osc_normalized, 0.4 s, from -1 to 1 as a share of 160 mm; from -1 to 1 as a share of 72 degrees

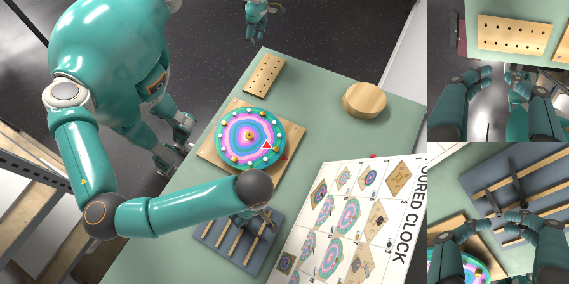R 601 -238 887, 1 1 -100, -43 -90 -1, 19, tips 0 -19 129, 12 17 131, -12 17 131. L 389 265 972, 0 0 -100, -1 -100 0, 20, tips 0 19 145, 12 -18 147, -12 -18 147. Base. Camera 625 -363 1594, -27 33 -90, 89 45 -10

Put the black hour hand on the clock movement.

[-0.045, 0.004, -0.114, 0.000, 0.000, 0.021, 0.70, 0.000, 0.000, 0.000, 0.000, 0.000, 0.000, 0.000, 0.000, 0.000, 0.000, 0.000, 0.000, 0.000, 0.000, 0.000, 0.68, 0.000, 0.000, 0.000, 0.000, 0.000, 0.000, 0.000, 0.000, 0.000, 0.000, 0.000, 0.000]
